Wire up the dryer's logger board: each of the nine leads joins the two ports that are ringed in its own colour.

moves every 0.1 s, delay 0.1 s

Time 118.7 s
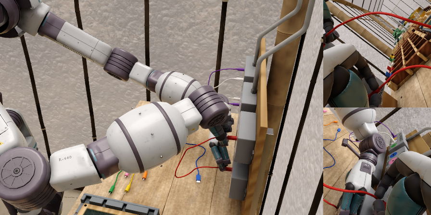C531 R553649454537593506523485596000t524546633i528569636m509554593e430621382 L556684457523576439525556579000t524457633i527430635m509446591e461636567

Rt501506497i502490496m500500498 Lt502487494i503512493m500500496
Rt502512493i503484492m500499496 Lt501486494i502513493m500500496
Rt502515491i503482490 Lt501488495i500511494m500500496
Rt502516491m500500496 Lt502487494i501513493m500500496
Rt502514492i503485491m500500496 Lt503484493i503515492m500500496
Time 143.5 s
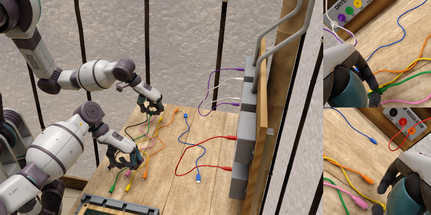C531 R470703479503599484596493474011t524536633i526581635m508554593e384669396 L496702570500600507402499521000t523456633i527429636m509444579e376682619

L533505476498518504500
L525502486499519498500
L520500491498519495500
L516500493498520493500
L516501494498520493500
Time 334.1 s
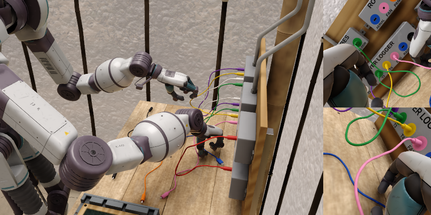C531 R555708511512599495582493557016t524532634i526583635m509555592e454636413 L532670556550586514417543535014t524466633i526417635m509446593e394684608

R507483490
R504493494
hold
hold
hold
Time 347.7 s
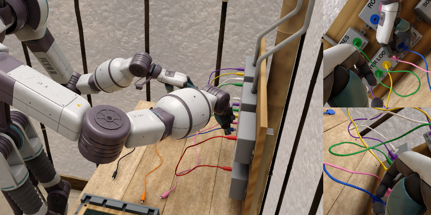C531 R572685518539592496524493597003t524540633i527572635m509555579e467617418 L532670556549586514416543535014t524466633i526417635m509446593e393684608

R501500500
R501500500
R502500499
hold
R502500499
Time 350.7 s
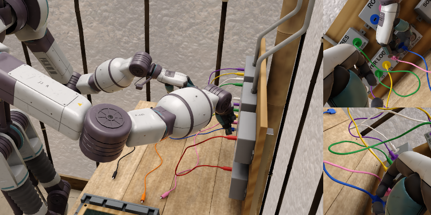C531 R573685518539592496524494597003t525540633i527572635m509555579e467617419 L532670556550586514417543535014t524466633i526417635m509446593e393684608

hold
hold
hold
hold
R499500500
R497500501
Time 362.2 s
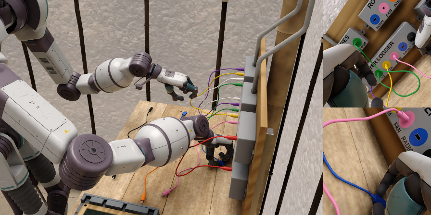C531 R563714498517597485586493551006t524539633i527575635m509554593e454636413 L532670556550586514416543535014t524466633i526417635m509446593e393684608

Rt500503500i500496500
R499502500497500497500t501501499i501498499
R499500500491500493500t501507496i501492496m500500497
R498500501487501491500t502514493i502487492m500499496
R499499502485502490500t502516493i503486492
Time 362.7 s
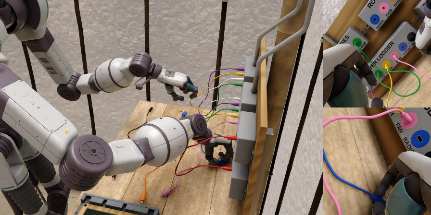C531 R563714498523594476585492552003t524540632i527572634m509554590e454638414 L532670556549586514416543535014t524466633i526417635m509446593e393684608

R499499502484502490500t502517493i503484492m500500496
R499500501484501490500m500500496
R499500501485501490500t503517492m500500496e504504513
R499501501485502490500m500500496
R499499500487502489500
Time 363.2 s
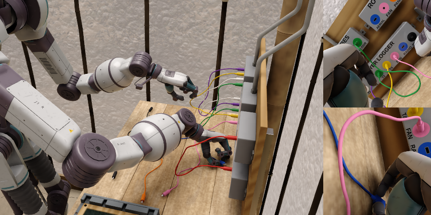C531 R564712497537580453585491552003t523540633i527572635m509554584e455640421 L532670556550586514416543535014t524466633i526417635m509446593e393684608

R499496500491501488500m500500496
R496490501496500487500
R490484502502499487500m500501497
R485481503507497491500
R484481502510496499500e491495475
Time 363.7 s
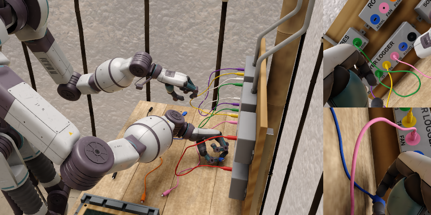C531 R561706498552570450582477552003t524540633i527572635m509555580e451644418 L532670556550586514417543535014t524466633i526417635m509446593e393684608

R488485501509497503500e496491480
hold
Rt503516493i503485492m500501499
R500501501500500501500t502512495i502489494m500501498
Rt502507497i501493496
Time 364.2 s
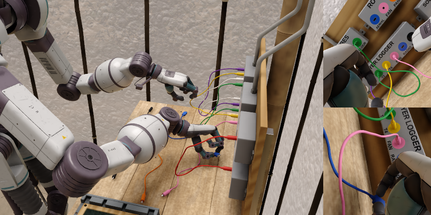C531 R558703499551575457581475553003t524541633i528572635m509556578e450641413 L532670556549586514416543535014t524466633i526417635m509446593e393684608

hold
hold
Rm500500501
R500501500
hold
hold
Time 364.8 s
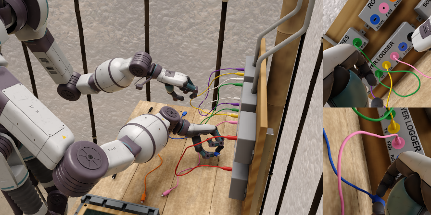C531 R558703499551575457581475552004t524540633i527572635m509556578e450641413 L532670556550586514417543535014t524466633i526417635m509446593e393684608

hold
R500493500
R500483501
R501467503
R502455506e510482495
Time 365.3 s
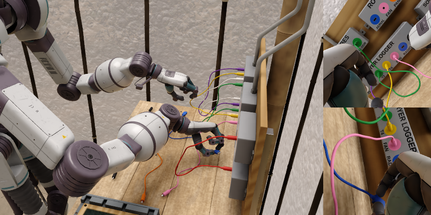C531 R558696500551575457581475553004t524540633i527572635m509556578e451639412 L532670556550586514417543535014t524466633i526417635m509446593e393684608

R503446510t501509496i501492496e514478497
R504444512500499501500e516475499
R505447516500495505500t501508497e517472500
R507451518500491508500e519468500
R508464518501487511500t502509496
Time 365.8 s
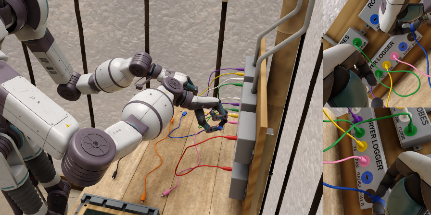C531 R560670506550577461579479558004t524540633i527572635m509556578e459626411 L532670556550586514417543535014t524466633i526417635m509446593e393683608

R508478516501485513500t502511495i502490495
R508487514501484514500t502512495i502489494
R507490514502483513500t502514494i502487493
R506495514503482512500t503516493i503486492
R506497513503482511500t503518492i504484491
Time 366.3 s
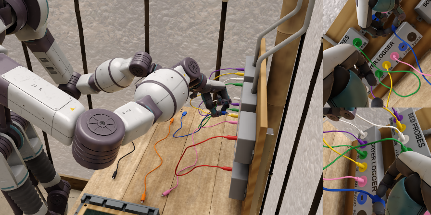C531 R563663515541588475563493577004t524540633i527572635m509556578e465614411 L532670556549586514416543535014t524466633i526417635m509446593e393684608

R505498512504482510500
R504500511505482509500t502518491i499482490
R504506508505481508500t505518491
R504512506505481508500
R503527499504484507500
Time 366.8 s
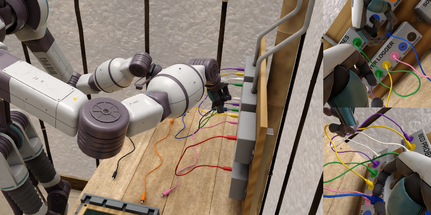C531 R565664521533594492536495593002t523542634i532571636m509556578e468608413 L532670556550586514416543535014t524466633i526417635m509446593e393684608

R501542492504487506500e496517504
R500552485502492504500
R502548483t505519489i499483489
R507533492
R512516502t505515492i499486492
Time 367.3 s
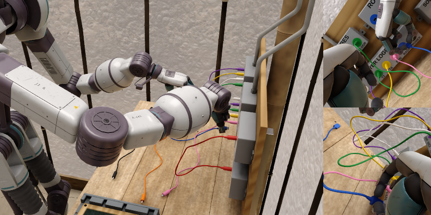C531 R566686515528596499525494597003t524540635i527571636m509556578e465618415 L532670555549586514416543535014t524466633i526417635m509446593e393684608

R513501509t504513493i502490495m500500499
R508497507i502491495
R503498504t501510494i501493496
R501498500
Rt500510495m500500501
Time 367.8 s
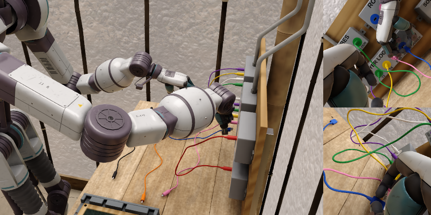C531 R570685518528596499525494597003t527540634i527572636m509556578e467618420 L532670556550586514417543535014t524466633i526417635m509446593e393684608

hold
hold
hold
hold
R500499500
hold
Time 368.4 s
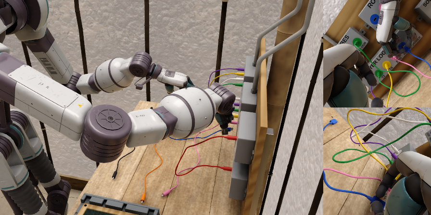C531 R570685518528596499525494597003t527540634i527572636m509556578e467618420 L532670556550586514416543535014t524466633i526417635m509446593e393684608

hold
hold
R499502499501503500500
R497503497501507501500t499509496
R494505493502512501500
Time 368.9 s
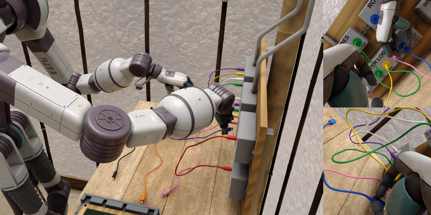C531 R569686518527596499529493596003t527540634i527572636m509556578e467618419 L532670556549586514416543535014t524466633i526417635m509446593e393684608

R492505490502516501500e493498484
R490508489502519502500e492500483
R491507490503519502500t500511495i502490494
R490509490503519502500t501513494i503488493
R491508490502519502500t501515493i503486492
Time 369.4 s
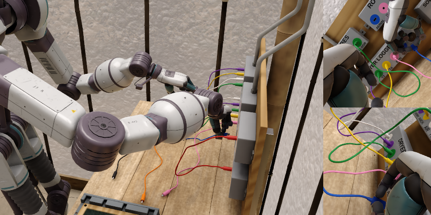C531 R564689513523597495556491582003t525541634i527572636m509556578e462620411 L532670556549586514416542535014t524466633i526417635m509446593e393684608

R492506489502520502500t502516492i503485491
R491508489502520502500t502518491i502483490
R490509489502519502500t502519491i502482489
R491507490502519501500i500482489
R491507489502519501500i498482488e490514498
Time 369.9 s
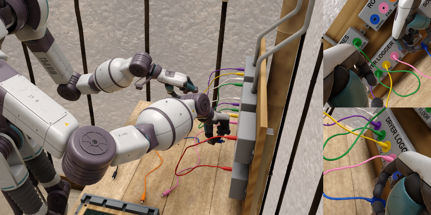C531 R560693507518598492581490558002t524542634i531571636m509556578e457629409 L532670556550586514417543535014t524466633i526417635m509446593e393684608

R491508489502520502500e491513499
R491507489502520502500t504520489i502482489
R491509489502519502500
R491511489502519502500
R491514488502519502500t505518490i503484491
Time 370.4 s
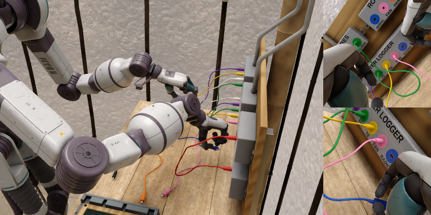C531 R555697501512599491596491528003t523541635i528571636m509556578e452636409 L532670556549586514416543535014t524466633i526417635m509446593e393684608

R491526490501515502500t505519489i503483490
R492537491500509501500t503519489i499482489e491516505
R496537494500504500500t501512494i498490495
R499529497i502489495
R500517500t500498503i499502504m500498514
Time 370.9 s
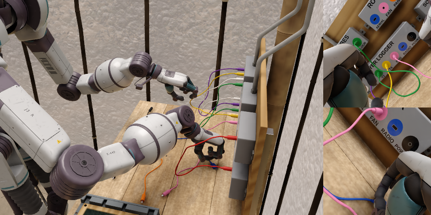C531 R552711497509599491599493512000t524549631i528563632m509556578e447643411 L532670556549586514416543535014t524466633i526417635m509446593e393684608

R499511500t500501502
Rt500503501
Rt501503499i500499500
R501500500t502509495i502491496m500500498 L501500500
Rt503515491i503485491m500499496
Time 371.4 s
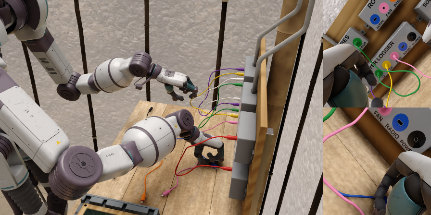C531 R552713498509599491599492513000t524549633i529564634m509554592e447644412 L532670556549586514416543535014t524466633i526417635m509446593e393684608

Rt503516491i503485491
R500500499t503517491i502485491m500500496
Rm500500496
hold
Rt504513492i503489492
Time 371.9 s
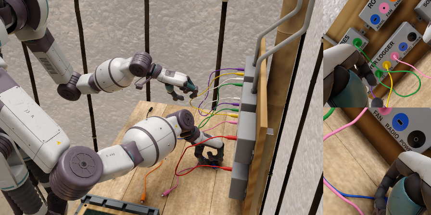C531 R552713498509599491599492513000t523550633i528563634m509553585e447644411 L532670556550586514417543535014t524466633i526417635m509446593e394684608

Rt502501497i500502497m500500503
Rt502489502i498515501m500499504
Rt501485502i497519502m500499505
Rm500500503
Rt500493500i499509501m499502504
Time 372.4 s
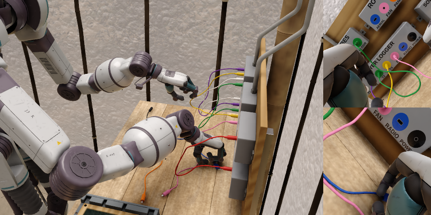C531 R552713497509599491599492513009t524537634i526580635m509552590e447644411 L532670556550586514417543535014t524466633i526417635m509446593e394684608

Ri499505500
hold
Ri500502500
hold
Ri500499500
